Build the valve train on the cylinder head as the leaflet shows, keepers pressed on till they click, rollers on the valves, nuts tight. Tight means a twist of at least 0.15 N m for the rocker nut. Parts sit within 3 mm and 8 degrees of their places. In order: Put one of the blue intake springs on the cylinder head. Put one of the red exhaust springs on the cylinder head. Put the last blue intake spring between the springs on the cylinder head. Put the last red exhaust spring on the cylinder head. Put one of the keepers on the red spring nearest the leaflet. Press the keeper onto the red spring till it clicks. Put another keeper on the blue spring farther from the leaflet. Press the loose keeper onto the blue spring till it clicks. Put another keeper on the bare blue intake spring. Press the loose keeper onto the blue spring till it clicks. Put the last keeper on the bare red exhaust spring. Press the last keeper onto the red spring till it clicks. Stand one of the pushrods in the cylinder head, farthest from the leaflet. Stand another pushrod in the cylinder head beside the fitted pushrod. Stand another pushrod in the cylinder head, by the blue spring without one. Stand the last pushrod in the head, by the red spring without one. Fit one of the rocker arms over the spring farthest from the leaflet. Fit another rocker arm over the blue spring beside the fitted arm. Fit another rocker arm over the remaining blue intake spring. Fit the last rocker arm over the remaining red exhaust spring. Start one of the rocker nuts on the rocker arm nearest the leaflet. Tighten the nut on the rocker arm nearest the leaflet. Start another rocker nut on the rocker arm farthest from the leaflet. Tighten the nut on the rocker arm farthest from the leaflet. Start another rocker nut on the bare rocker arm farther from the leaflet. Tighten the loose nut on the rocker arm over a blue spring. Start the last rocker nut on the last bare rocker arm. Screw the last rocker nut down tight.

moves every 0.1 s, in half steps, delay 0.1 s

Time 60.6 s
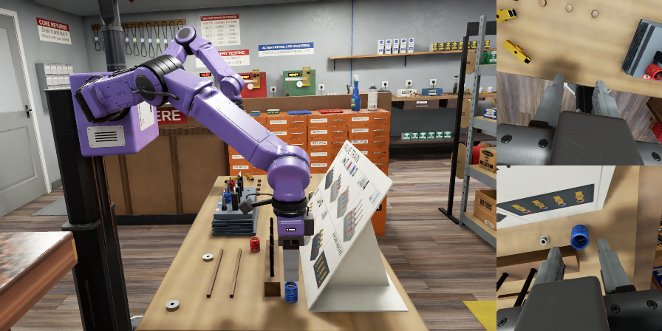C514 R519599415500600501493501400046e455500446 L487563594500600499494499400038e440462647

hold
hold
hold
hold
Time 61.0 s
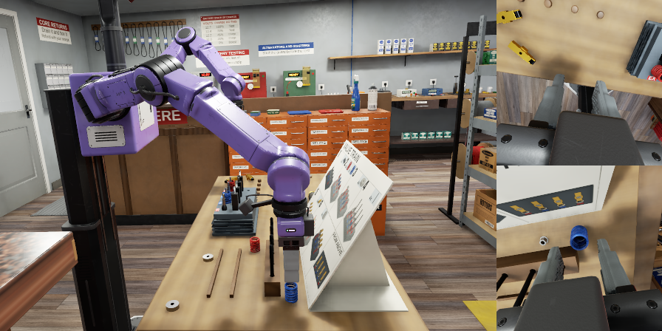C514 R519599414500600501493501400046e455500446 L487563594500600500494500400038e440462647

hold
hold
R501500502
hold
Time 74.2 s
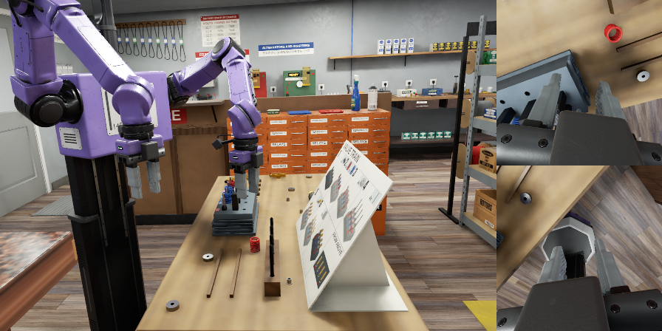C514 R439563443500600500436500423038e383449463 L499585483499600501442501418046e485490552

L516580424
L510564450
L505538475498498497500
hold
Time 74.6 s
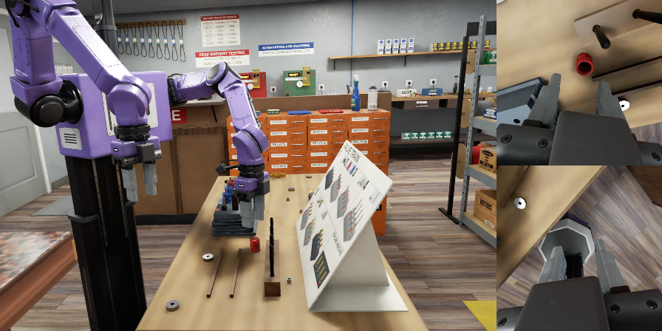C514 R439563441500600500436500423038e383449463 L501598471499600501444500417046e480506543

hold
L502502499
hold
hold
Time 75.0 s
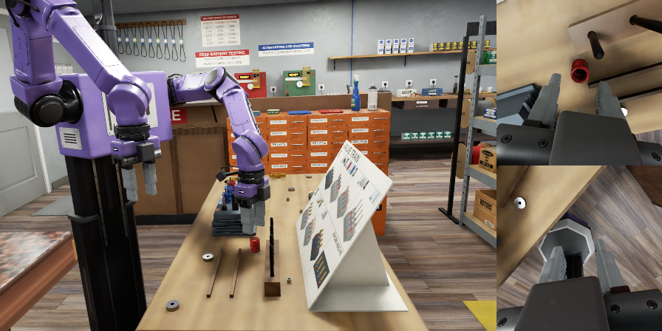C514 R439563442500600499436500423038e383449463 L501599470500600500445500417046e480506542

L500508500
L500518500
L499532498
L502540499
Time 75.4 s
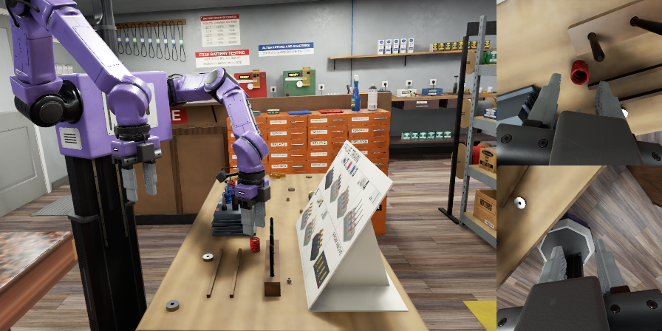C514 R439563442500600499436500423038e383449463 L501601470500600500445500417046e480508542

L500546500
L500546500
L500542500
L500534500
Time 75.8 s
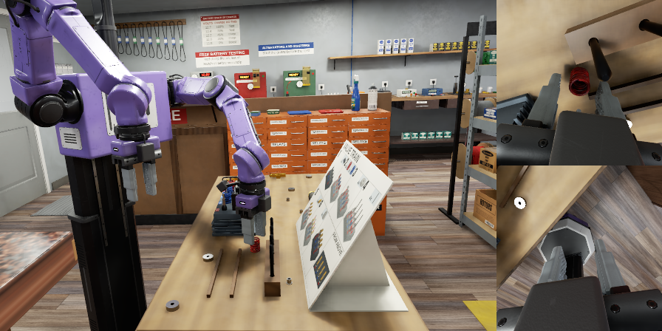C514 R439563441500600499436500423038e383449463 L501608470500600500445500417046e479515541

L500520500
L500510500
hold
L500500500500500500460
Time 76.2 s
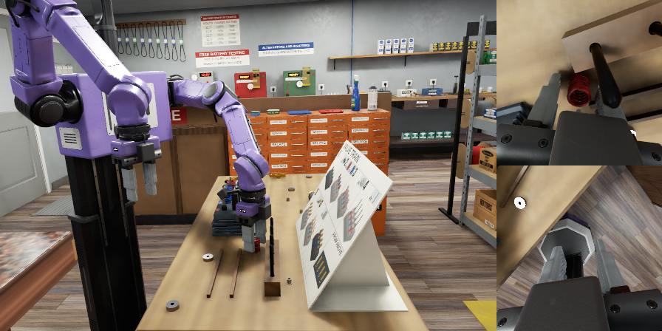C514 R439563441500600499436500423038e383449463 L501612470500600500445500417046e478517540

L500500500500500500460
L500500500500500500460
L500500500500500500490
L500500500500500500490
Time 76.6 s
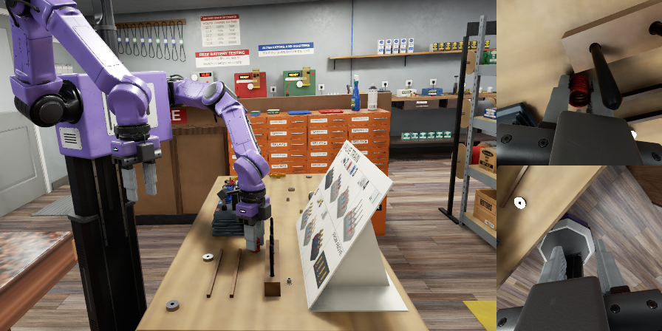C514 R439563442500600499436500423038e383449463 L501612470500600500445500417026e478517540

L500500500500500500490
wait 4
L498482501
L498460504500498500500
L493424514500494500500e520418518
L483396528500488500500e524386532
L471378546500480500500e524364546
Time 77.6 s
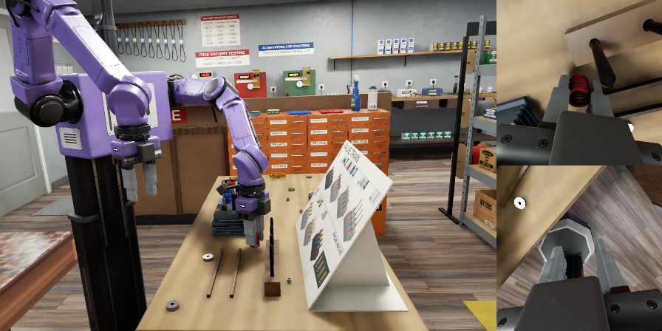C514 R439563441500600500436500423038e384449463 L501604471501600500446500416026e481506543

R498498501 L460376561501474502500e517360561
L451382574501468502500e508364569
L445390583501464502500e500374575
L439402592501460502500e492382581
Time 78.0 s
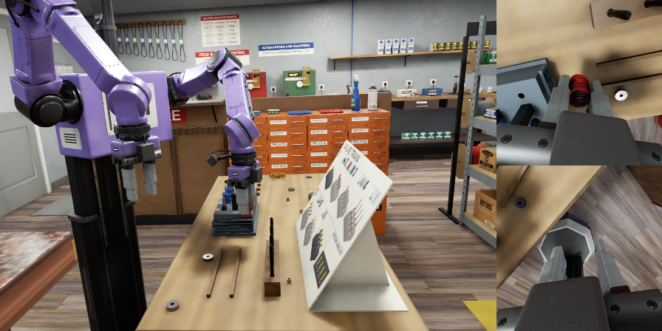C514 R439563441500600500436500423038e383449463 L494584481501600499459499409026e483483554

L437418599502456503500e486394582
L434454603502454503500
L437490596502458503500
L454524570503468501500
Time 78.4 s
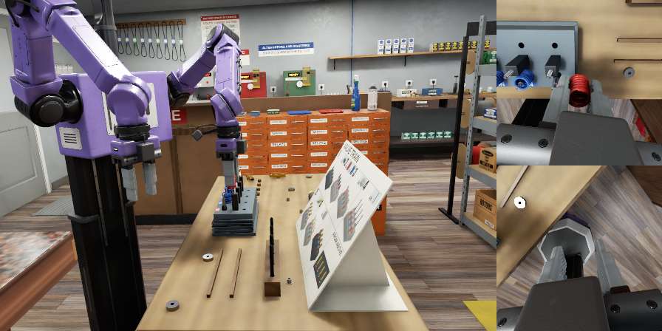C514 R439563442500600500436500423038e383449463 L484572496500600499482499402026e481468567

L474538540
L490534517
hold
hold
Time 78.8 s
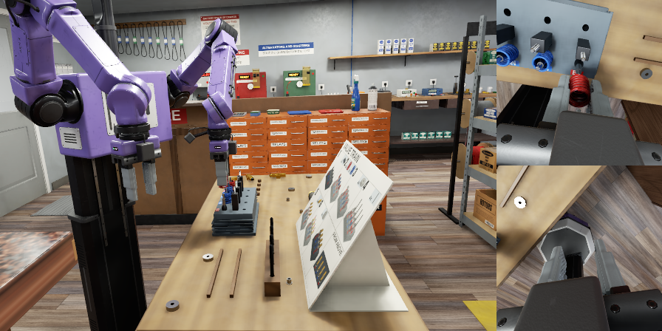C514 R439563441500600500436500423038e383449463 L479578504500600500493500400026e481468567

hold
hold
hold
L500506500
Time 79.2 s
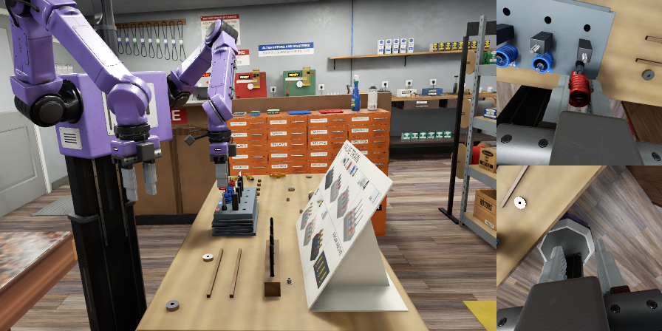C514 R439563442500600499436500423038e383449463 L479578504500600500493500400026e481468567

L499512498
L499522498
L500528500
L500538500e502516482
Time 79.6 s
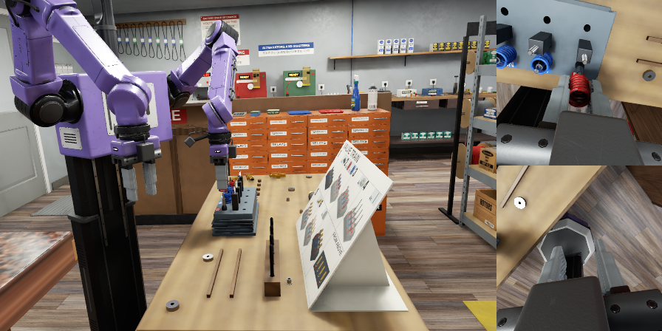C514 R439563441500600499436500423038e383449463 L479580504500600500493500400026e481469565

L500546500498500501500e504522478
L500552500
L500552500
L498548501
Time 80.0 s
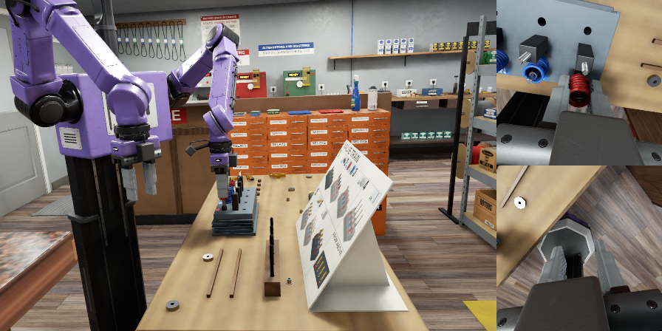C514 R439563441500600499436500423038e383449463 L479588504500600500493500400026e482473562

L500538500
L501524502
hold
hold
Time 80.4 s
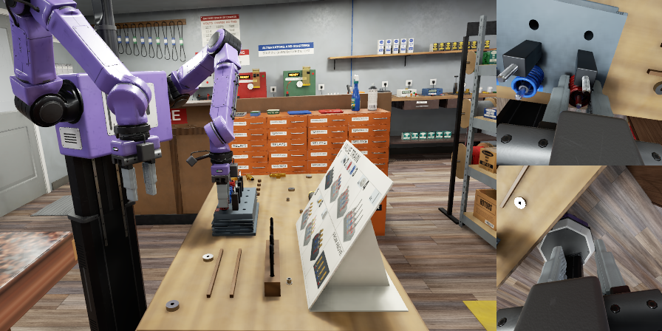C514 R439563441500600499436500423038e383449463 L479594504500600500493500400026e483476560

hold
Re490506482
Re477512463
Re466520446
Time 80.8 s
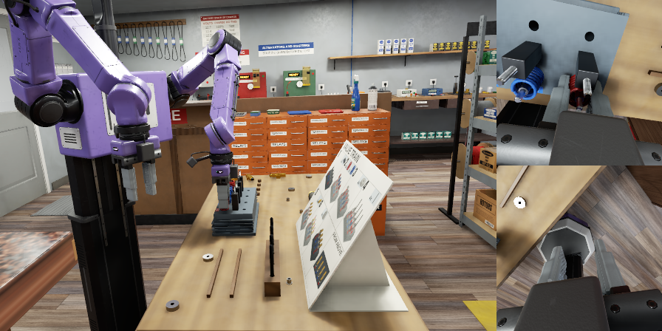C514 R439563442500600499436500423038e382450461 L479594504500600500493500400026e483476560

Re460526438
Re459530436
Re467528448
hold
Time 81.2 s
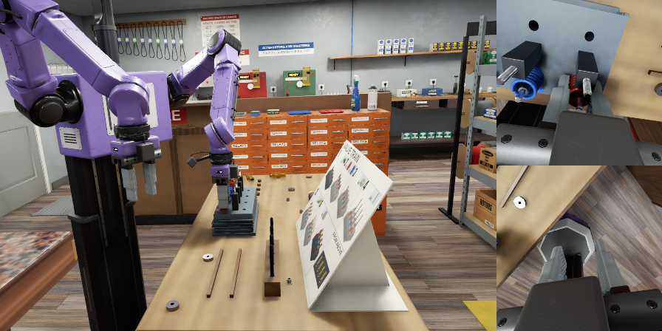C514 R439563441500600500436500423038e375454451 L479594504500600500493500400026e483476560

hold
hold
hold
R508512490503494501500 L500500500500500500512
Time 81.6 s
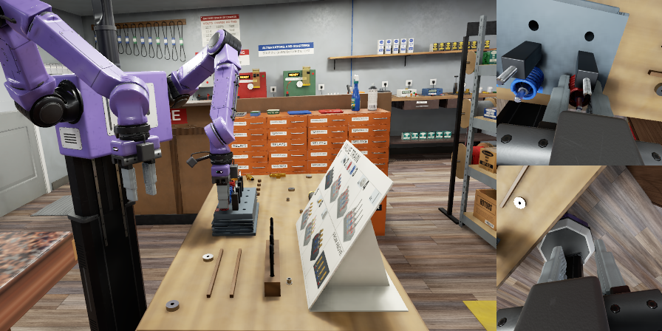C514 R439563442500600499436500423038e374455450 L479594504500600500493500400026e483477560

R515526475503486501505
R527550455503472501500
R538570438500462500500
R545584428500456500500
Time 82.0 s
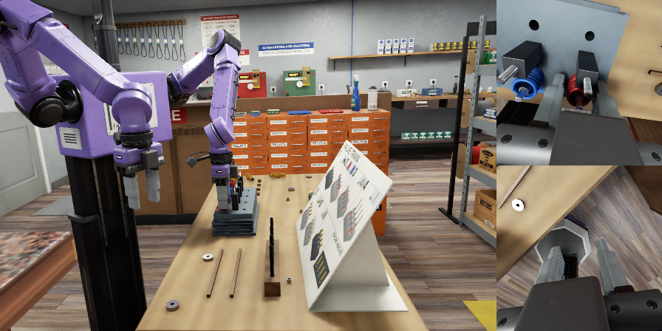C514 R443570436499600501446501416043e379461444 L479594504500600500493500400038e483477560

R548592421499452498500 L500498500
R550596420499452498500 L500484500
R549600419499452498500 L498462501
R546604422499452498500e547612458 L501426504500498500500e488456532
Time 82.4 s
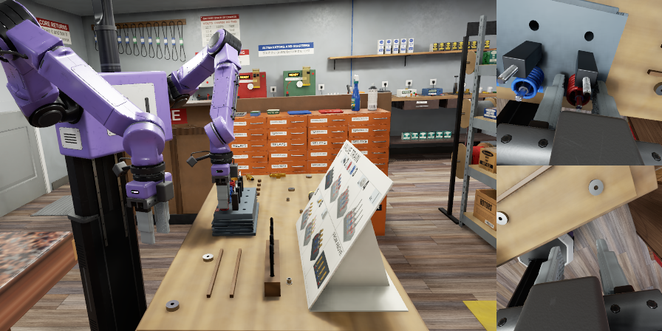C514 R451585423499600501471501404043e388477435 L479592504500600500493500400038e483475561

R544604429499456498500e544612468 L505400511
R532590447499466498500e533596477 L520388533500494500500
R520568465498478497500 L535396558500490500500
R510540483 L552420588501484502500
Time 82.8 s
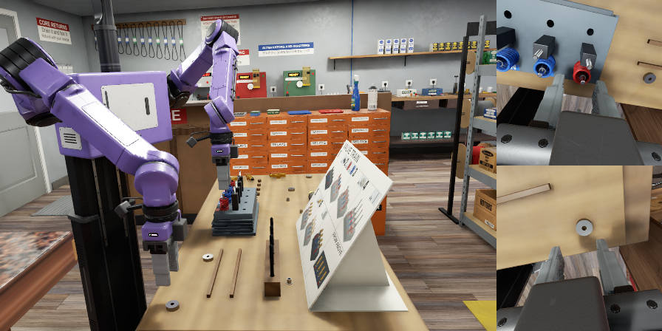C514 R456601413499600501492501400043e395493431 L482575507500600499496499400038e481465572

L565444606501480502505
L572468616503478501500e502478610
L574484619503478501500e498484603
L575496621503478501500e496492597
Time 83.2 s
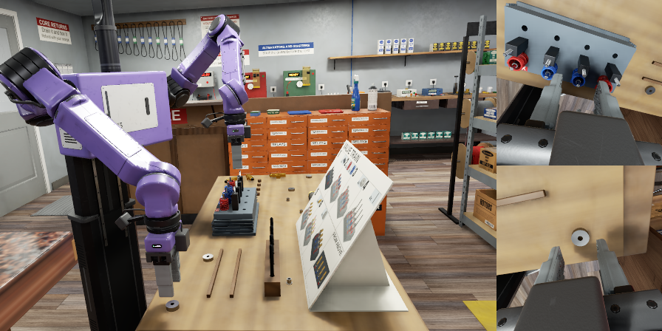C514 R457603412500600500494500400043e395495431 L493568525500600499508499400043e482461591

L575504621503478501500e499500595
L575510621502476499500e499506590
L576516622502476499500e497510584
L576520622502478499500e495514578
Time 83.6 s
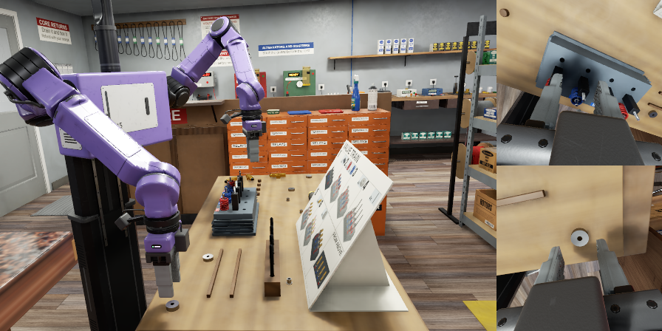C514 R457603412500600500494500400043e395495431 L506569545500600499520499402043e481461606

L575524621503478501500e495518571
L574526619503478501500e495520564
L574528619502478499500e496522558
L575530621502478499500e497526556
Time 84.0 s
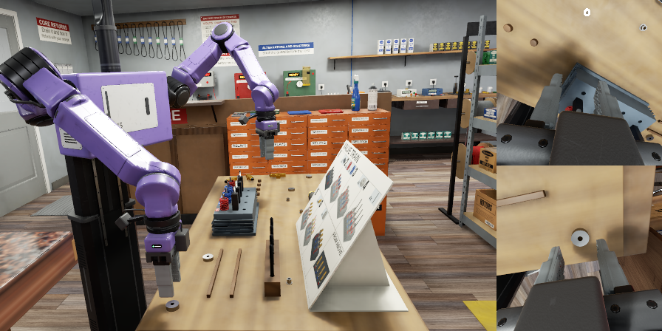C514 R457603412500600500494500400043e395495431 L518573564500600499532499405043e481465618

L575534621502478499500e500530550
L574536619502476499500e504534545
L574538619502478499500e507536542
L574538619502478499500e509540538
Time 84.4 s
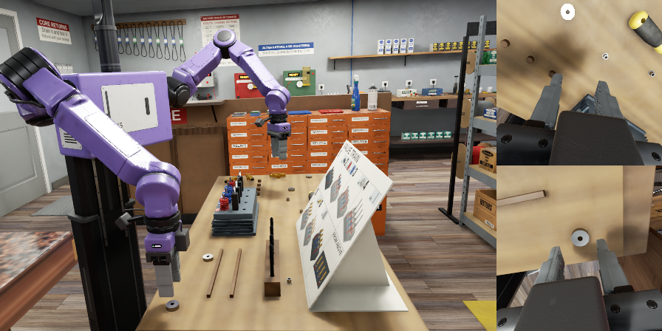C514 R457603412500600500494500400043e395495431 L530578584500600499544499410043e481470627

L574540619502478499500e511544534
L573542617502478499500e514550531
L571544619502478499500e516554528
L571546619502478499500e519558524
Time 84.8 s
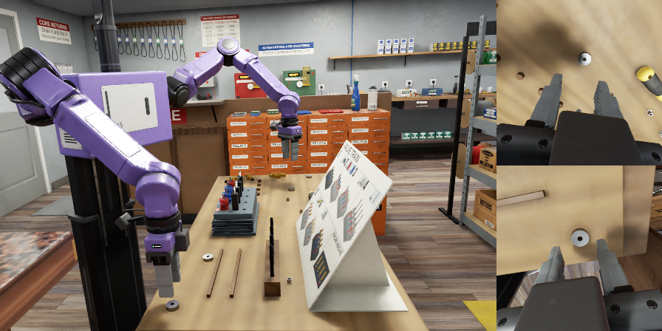C514 R457603412500600500494500400043e395495431 L542585603500600499555499416043e483478632

L572548616502478499500e521564520
L572550616500478500500e525572515
L572552613500480500500
L569556612502480499500
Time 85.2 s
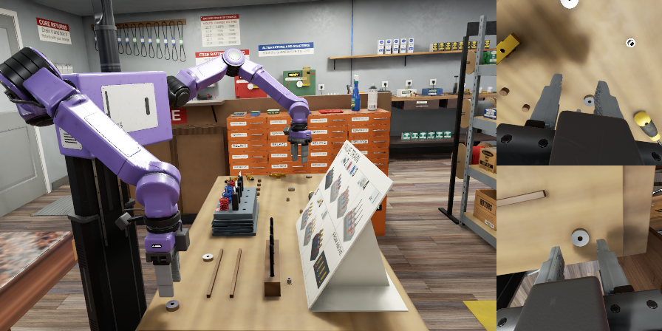C514 R457603412500600500494500400043e395495431 L554593621499600499565500424043e487490635

L564556604502480499500
L549552586502484499500
L534542561502488499500
L518528534
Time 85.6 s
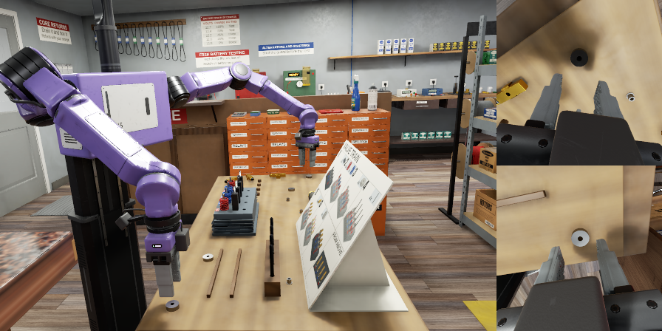C514 R457603412500600500494500400043e395495431 L563602636499600499572500430043e492503633

hold
L503504505501500497500
hold
hold
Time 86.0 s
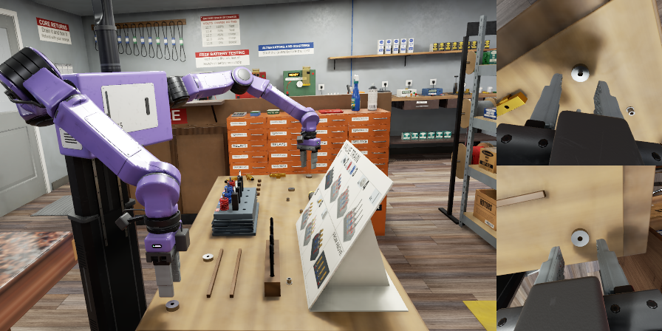C514 R457603412500600500494500400043e395495431 L564603638500600500572500431043e493505632

hold
R500506500 L500500500
R501516497
R501526497
R499534498
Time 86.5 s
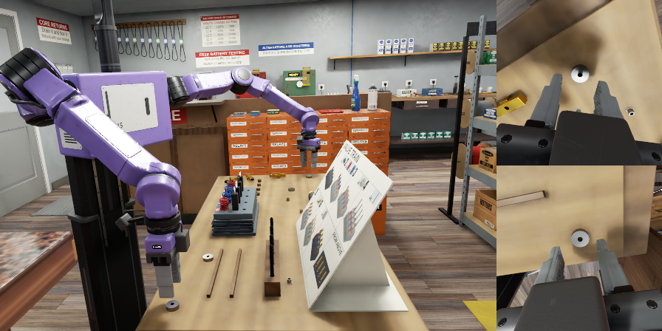C514 R457605412500600500493500400043e396497431 L564603638500600500572500431043e493505632

R500538500
R500538500
R500534500
R500526500
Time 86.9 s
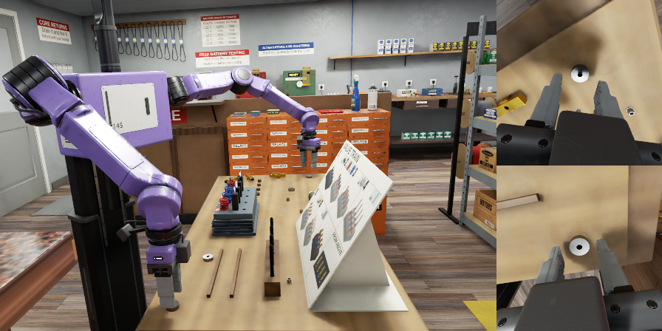C514 R457611412500600500494500400043e398501431 L564603638500600500572500431043e493505632

R500516500
hold
hold
R500502500500500500460
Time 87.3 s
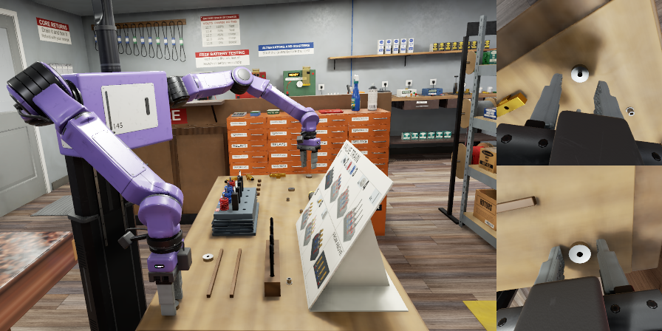C514 R457613412500600500494500400043e398502431 L564603638500600500572500431043e493505632

R500500500500500500460
R500500500500500500460
R500500500500500500490
R500500500500500500490
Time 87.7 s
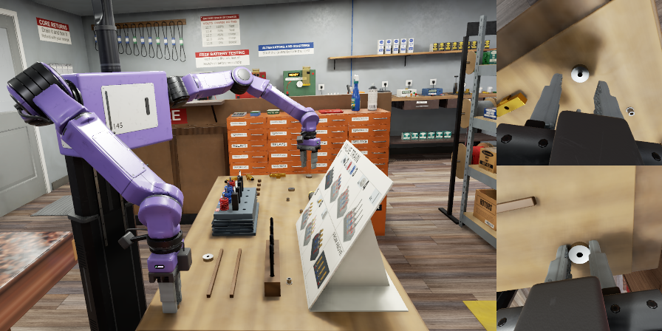C514 R457614412500600500494500400026e398502431 L564603638500600500572500431043e493505632

R500500500500500500490
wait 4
R500484507
R502466518
R511446548
R519434581
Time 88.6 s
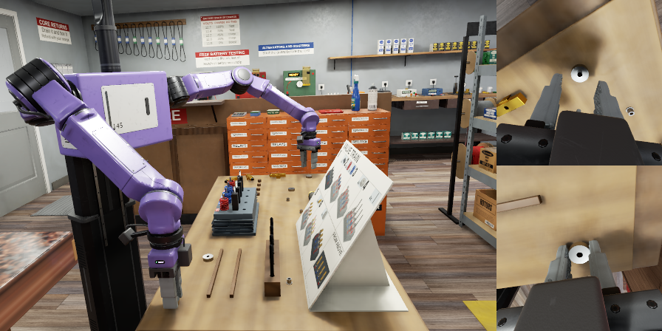C514 R458611413500600500493500400026e398500431 L564603638500600500572500431043e493505632

R525430608e514428531
R527432622e519430538
R529436628e524438542
R530440630
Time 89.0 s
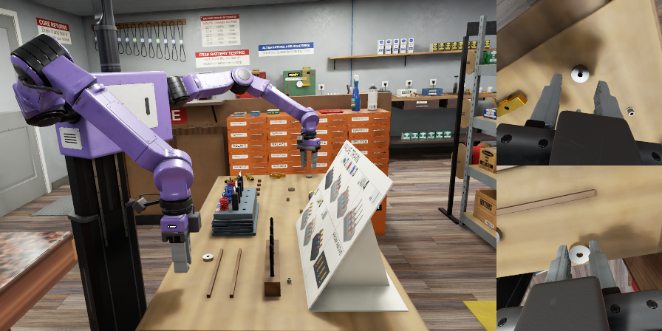C514 R462598433500600500494500400026e401486437 L564603638500600500572500431043e493505632

R531442631
R531444631
R531446634
R531448634e531462563
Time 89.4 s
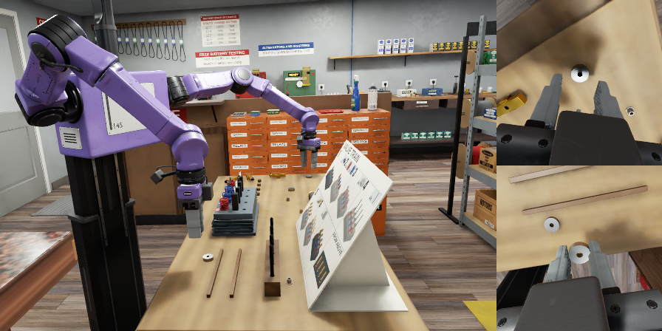C514 R468589455500600500494500400026e406477448 L564603638500600500572500431043e493505632

R531450634e529468565
R531452634e529472565
R531454634e531476571
R532456636e532480572
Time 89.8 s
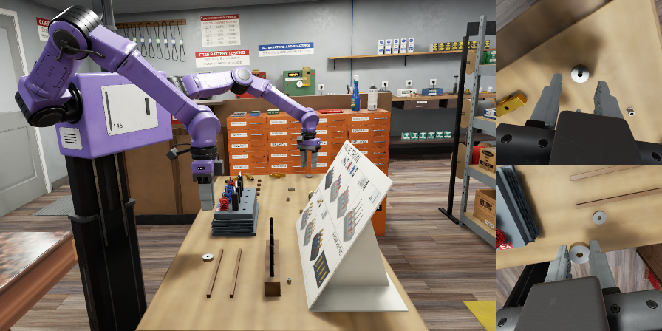C514 R473581477500600500493500400026e412471459 L564603638500600500572500431043e493505632

R531464634e532488575
R530470630e532494572
R523486605
R517498575
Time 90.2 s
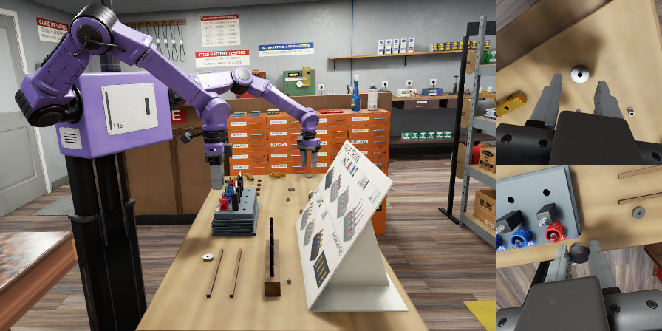C514 R478576496500600500493500400026e416470468 L564603638500600500572500431043e493505632

R509506542
hold
hold
hold
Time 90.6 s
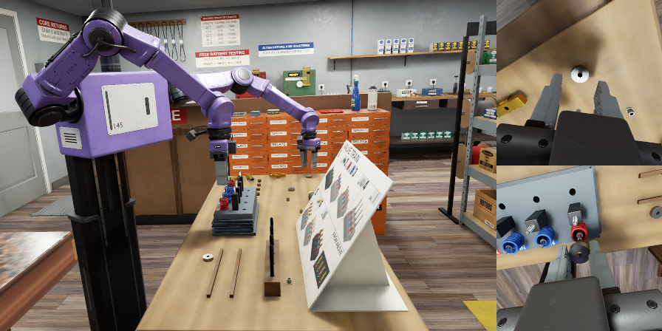C514 R479576504500600500493500400026e419471474 L564603638500600500572500431043e493505632

hold
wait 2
R501506497
R501512497
R499518498
